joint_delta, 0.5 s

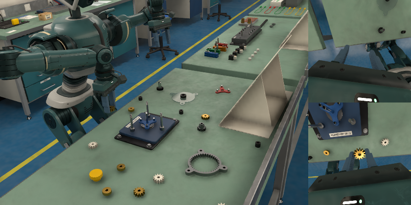R joints 120 60 -116 129 -78 81 58, 346 -227 112, 1 1 -100, 12 -99 -1, 32. L joints 149 96 -116 141 -73 104 29, 271 324 191, 19 -7 -98, -35 -94 0, 61. Torso joints 355. Base. Camera 1054 -1020 669, -48 75 -46, 86 51 -6

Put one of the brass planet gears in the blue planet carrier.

R437322531320521467541495 L500500500500501500500500 B500500500
